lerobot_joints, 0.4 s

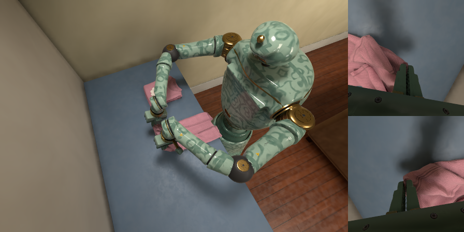R joints 98 22 -95 84 103 -92 2, 597 -93 120, 25 0 -97, -97 0 -25, 5. L joints 102 18 -95 82 109 -97 5, 595 69 160, 24 1 -97, 97 0 24, 3. Torso joints 272. Base. Camera 625 317 971, -16 -43 -89, -92 39 -2
{"right_j1.pos": 97.9, "right_j2.pos": 21.9, "right_j3.pos": -95.2, "right_j4.pos": 83.6, "right_j5.pos": 102.6, "right_j6.pos": -92.1, "right_j7.pos": 1.6, "right_grip.pos": 4, "left_j1.pos": 102.5, "left_j2.pos": 18.1, "left_j3.pos": -94.6, "left_j4.pos": 81.7, "left_j5.pos": 109.1, "left_j6.pos": -97.0, "left_j7.pos": 4.6, "left_grip.pos": 3, "t1.pos": 271.7, "forward.pos": 0.0, "left.pos": 0.0, "turn_left.pos": 0.0}

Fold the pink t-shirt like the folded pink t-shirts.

{"right_j1.pos": 93.5, "right_j2.pos": 16.8, "right_j3.pos": -93.8, "right_j4.pos": 69.4, "right_j5.pos": 103.2, "right_j6.pos": -90.3, "right_j7.pos": -8.3, "right_grip.pos": 6, "left_j1.pos": 97.1, "left_j2.pos": 13.5, "left_j3.pos": -93.5, "left_j4.pos": 68.4, "left_j5.pos": 107.8, "left_j6.pos": -94.9, "left_j7.pos": -4.9, "left_grip.pos": 0, "t1.pos": 271.8, "forward.pos": -0.1, "left.pos": 0.0, "turn_left.pos": 0.0}
